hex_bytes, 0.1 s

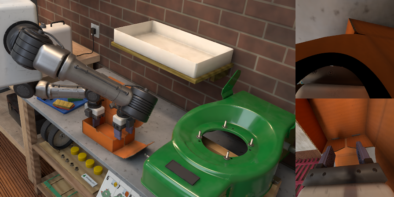R -43 880 1216, 0 100 0, 67 0 74, 60. L -195 930 1356, 0 100 0, 75 0 -67, 12. Base. Camera 960, 4 49 87, 100 -8 0

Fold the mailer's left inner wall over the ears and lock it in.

8008008008008008005CE7FE7F67FA800800800E76800800800
